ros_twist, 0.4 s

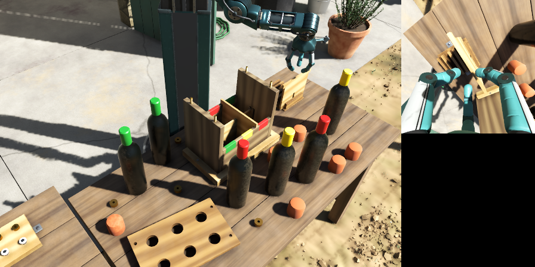R 129 497 194, 0 0 -100, 97 -26 0, 34, tips 0 -26 153, 22 13 153, -22 13 153. Base. Camera 1359 162 1037, -69 -4 -72, -6 100 0

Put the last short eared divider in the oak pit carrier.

twist: {linear: {x: 0.003, y: -0.002, z: -0.098}, angular: {x: 0.00, y: 0.00, z: 0.00}}
gripper: {position: 0.031}
thumb: {thumb_x: 0.000, thumb_y: 0.008, thumb_z: 0.000}
index: {index_x: -0.005, index_y: -0.003, index_z: 0.000}
middle: {middle_x: 0.007, middle_y: -0.006, middle_z: 0.000}
cmd_vel: {linear: {x: 0.000, y: 0.000}, angular: {z: 0.000}}
